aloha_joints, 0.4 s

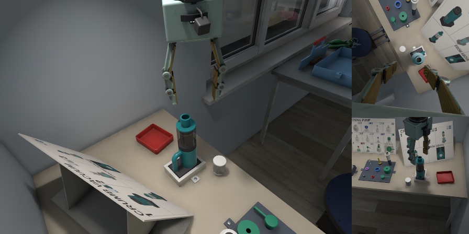R joints 37 45 74 -1 62 87, 759 -556 283, -2 0 -100, 83 -56 -1, 100. Torso joints 150. Camera 1076 -194 608, -43 -64 -64, -79 61 -8
[0.648, 0.777, 1.299, -0.011, 1.079, 1.524, 0.57, 0.150]

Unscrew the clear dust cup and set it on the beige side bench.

[0.619, 0.829, 1.237, -0.002, 1.073, 2.069, 0.57, 0.150]
